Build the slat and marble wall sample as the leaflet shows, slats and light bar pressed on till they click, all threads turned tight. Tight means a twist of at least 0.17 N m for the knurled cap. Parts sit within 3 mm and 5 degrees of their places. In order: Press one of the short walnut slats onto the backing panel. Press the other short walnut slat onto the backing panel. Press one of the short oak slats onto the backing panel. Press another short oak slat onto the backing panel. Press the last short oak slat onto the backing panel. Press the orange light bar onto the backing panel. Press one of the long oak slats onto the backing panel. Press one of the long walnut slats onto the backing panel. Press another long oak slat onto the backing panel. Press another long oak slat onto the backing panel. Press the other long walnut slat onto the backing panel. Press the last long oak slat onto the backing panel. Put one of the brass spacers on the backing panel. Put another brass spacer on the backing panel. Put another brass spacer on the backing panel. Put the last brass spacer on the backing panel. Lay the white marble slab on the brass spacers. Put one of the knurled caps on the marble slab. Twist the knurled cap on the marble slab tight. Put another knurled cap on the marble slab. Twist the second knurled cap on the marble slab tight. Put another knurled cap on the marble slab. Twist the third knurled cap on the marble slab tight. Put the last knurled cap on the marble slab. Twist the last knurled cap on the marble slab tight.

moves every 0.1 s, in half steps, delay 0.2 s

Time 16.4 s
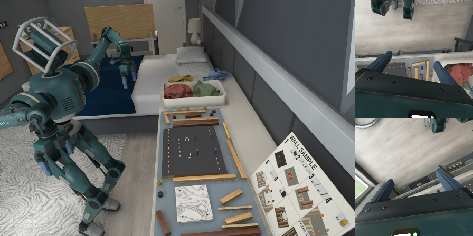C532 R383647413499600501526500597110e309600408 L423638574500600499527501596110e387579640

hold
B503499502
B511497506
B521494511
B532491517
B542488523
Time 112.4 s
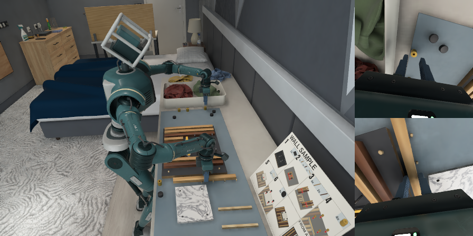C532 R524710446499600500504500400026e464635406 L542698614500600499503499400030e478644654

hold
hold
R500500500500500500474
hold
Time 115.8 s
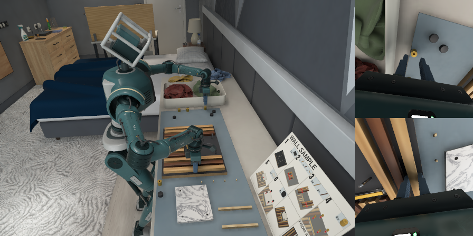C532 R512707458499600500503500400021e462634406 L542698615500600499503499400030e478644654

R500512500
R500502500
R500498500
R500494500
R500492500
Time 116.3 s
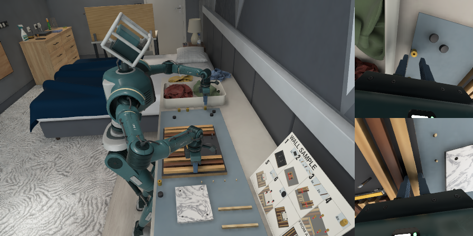C532 R512707458500600500503500400021e462634406 L542698615500600499503499400030e477644654

hold
hold
R500492500500500500510
R500492500500500500505
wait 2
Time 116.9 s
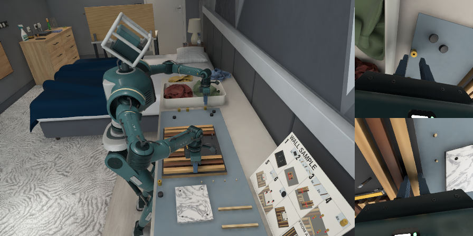C532 R512707458500600500503500400024e461634406 L542698614500600499503499400030e478644654

R500492500 L500512500
R499470502 L500530500
R495448503 L500542500
R489430504 L500544500
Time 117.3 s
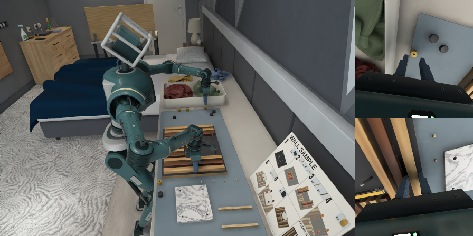C532 R512705458500600500503500400026e461634405 L542699615500600499503499400030e477644654

R481432507 L500536500
R472448511 L500528500
R475472510 L500518500
R486490507
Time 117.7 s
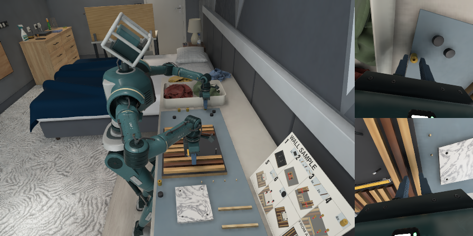C532 R510692459500600500503500400026e459631404 L542708614500600499503499400030e477648653

R496498502 L500502500500500500470
hold
hold
hold
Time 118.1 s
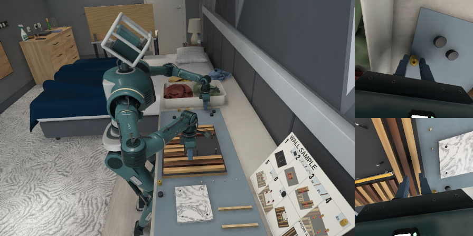C532 R506688461500600500503500400026e457630404 L542710614500600499503499400029e477648653

hold
hold
L500488497
L501466493
L499446473
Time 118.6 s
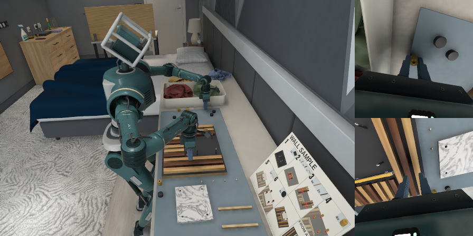C532 R506688461500600500503500400026e457630404 L542710614500600499503499400019e477648653

L500438442e526480485
L501442413e540482471
L501452398500500500500
L499462391
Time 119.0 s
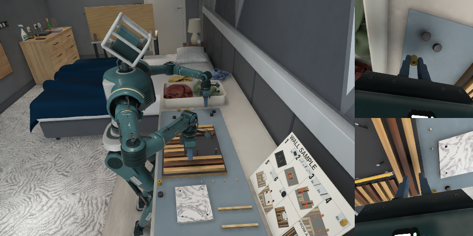C532 R506688461500600500503500400026e457630404 L542699606500600499503499400019e480645652

L500468387
L500476384
L500480384
L500486384
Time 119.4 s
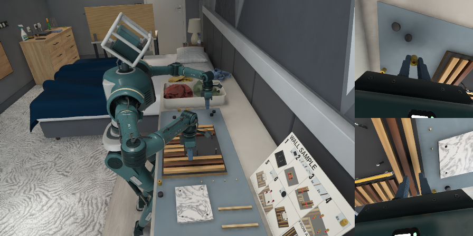C532 R506688461500600500503500400026e457630404 L542691582500600500503500400019e491644641

L500488384
L500490384
L500494384
L501498385
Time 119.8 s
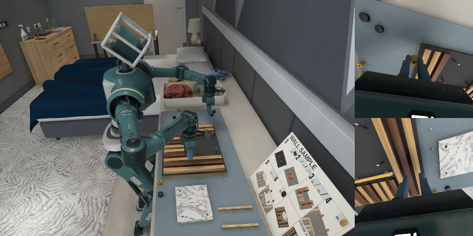C532 R506688461500600500503500400026e457630404 L542688557499600500503500400019e502644624

L500502387
L499508394
L499516409
L501524435
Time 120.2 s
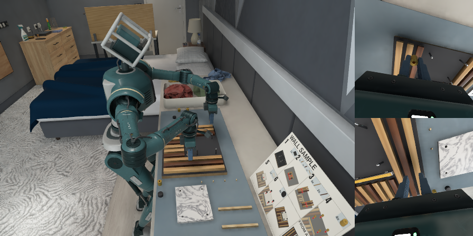C532 R506688461500600500503500400026e457630404 L541688533499600500503500400019e508643602

L501528462
L500524482
L500512494
hold
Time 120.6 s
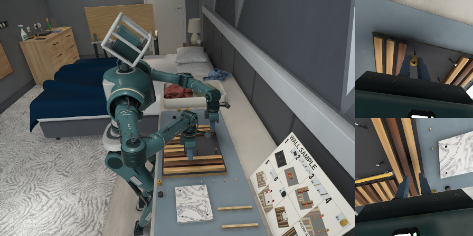C532 R506688461500600500504500400026e457630404 L541693520499600500503500400019e508644588

hold
L500504500
L500508500
L500510500
L500508500
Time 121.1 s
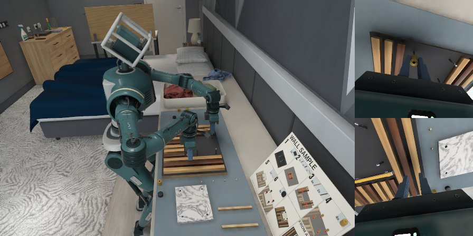C532 R506688461500600500503500400026e457630404 L541694520499600499503499400019e508645587

L500510500
L500510500
hold
hold
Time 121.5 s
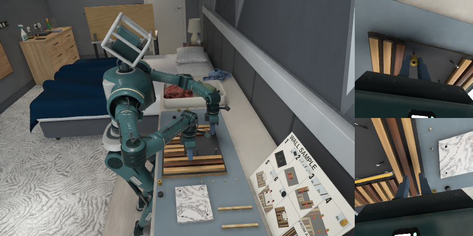C532 R506688461500600500503500400026e457630404 L541696520499600499503499400019e507646587

hold
L500516500
L500532500
L500538500
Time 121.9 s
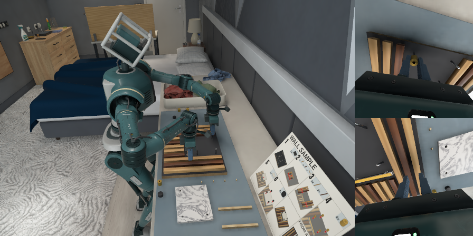C532 R506688461500600500503500400026e457630404 L541697520499600499503499400019e507646587

L500530500
L500522500
L500514500
L500508500
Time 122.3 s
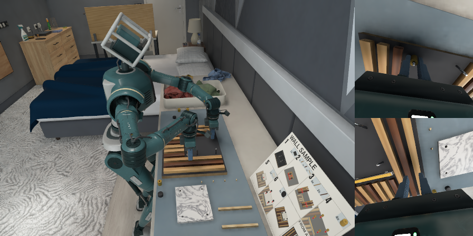C532 R506688461500600500503500400026e457630404 L541704520499600499503499400019e506649587

hold
hold
L500502500500500500510
L500502500500500500508
hold
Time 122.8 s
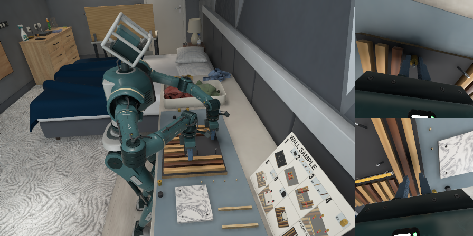C532 R506688461500600500503500400026e457630404 L541706520499600499503499400019e506650587

hold
L500484500
L500458500
L502434501
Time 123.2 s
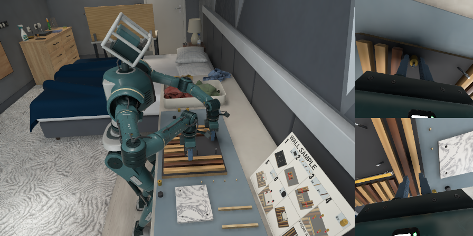C532 R506688461500600500503500400026e457630404 L541706520499600499503499400027e506650587

L500422500
L500436500
L500470500
hold
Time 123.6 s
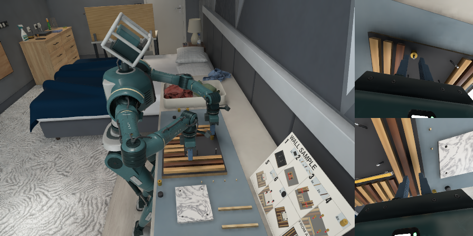C532 R506688461500600500503500400026e457630404 L541694520499600499503499400027e508644588

hold
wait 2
L500500500 B499497500
B498493500
B496489500
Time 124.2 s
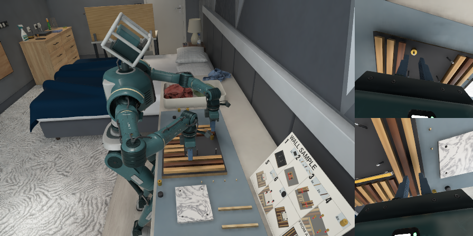C532 R506688461500600500503500400026e457630404 L541690520499600499503499400027e508642588

B494485500
B493480500
B492476500
B491472500
